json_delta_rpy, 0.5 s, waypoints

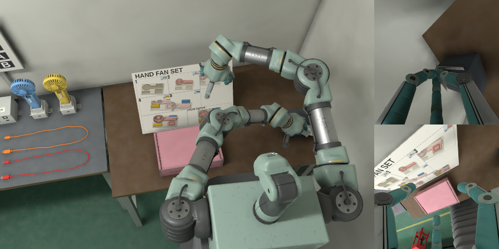R 577 44 1142, 12 8 -99, -82 -55 -14, 94, tips 0 -55 146, 48 27 147, -47 27 147. L 447 -340 922, 1 -69 -72, -1 72 -69, 0, tips 0 7 145, 5 -4 146, -5 -3 145. Base. Camera -180 218 2299, 46 -5 -89, -10 -99 0

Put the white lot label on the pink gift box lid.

{"right": {"thumb": {"thumb_x": 0.0, "thumb_y": -0.7, "thumb_z": 0.6}, "index": {"index_x": -0.6, "index_y": -1.4, "index_z": -0.8}, "middle": {"middle_x": -0.3, "middle_y": 0.2, "middle_z": 0.0}}, "left": {"position": {"x": 0.2, "y": 2.0, "z": 30.0}, "rotation": {"roll": -3.4, "pitch": -0.3, "yaw": 0.0}, "grip": 0.19, "thumb": {"thumb_x": 0.0, "thumb_y": -21.7, "thumb_z": -14.4}, "index": {"index_x": -26.2, "index_y": 15.8, "index_z": -23.5}, "middle": {"middle_x": 26.9, "middle_y": 16.1, "middle_z": -23.7}}, "base": {"forward": 0.0, "left": 0.1, "turn_left": 0.0}}
